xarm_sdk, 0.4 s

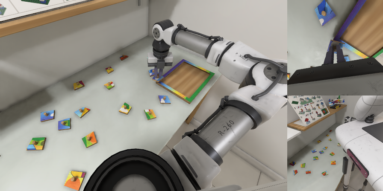R 715 -174 71, 0 0 -100, -13 -99 0, 11. Base. Camera 245 -14 507, 62 -11 -77, -18 -98 0
arm.set_servo_cartesian([715.3, -173.9, 71.1, -180.0, 0.1, -7.3])
arm.set_gripper_position(82)
base.move(0.0, 0.0, 0.0)

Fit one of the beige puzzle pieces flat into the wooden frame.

arm.set_servo_cartesian([721.7, -221.6, 61.8, -179.9, 0.1, -19.8])
arm.set_gripper_position(0)
base.move(-0.2, -0.1, 0.0)
